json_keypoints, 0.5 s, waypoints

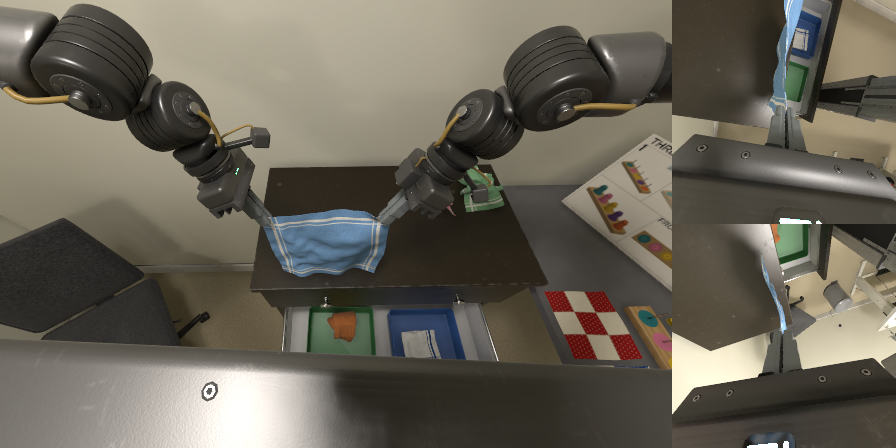R 400 -82 651, -14 49 -86, -99 -6 13, 2. L 385 149 654, -10 -39 -92, -99 -6 13, 2. Base. Camera 120 3 1051, 54 2 -84, 4 -100 0
{"right": {"points": [417.1, -141.2, 753.8, 410.8, -81.5, 649.4, 389.4, -82.7, 652.2]}, "left": {"points": [397.6, 195.4, 764.5, 374.7, 148.4, 655.9, 396.2, 149.7, 653.0]}, "base": [0.0, 0.0, 0.000]}

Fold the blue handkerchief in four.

{"right": {"points": [417.1, -141.2, 753.9, 410.0, -81.5, 649.6, 390.0, -82.7, 652.2]}, "left": {"points": [397.6, 195.5, 764.5, 375.5, 148.6, 655.8, 395.3, 149.8, 653.1]}, "base": [0.2, 0.0, 0.000]}
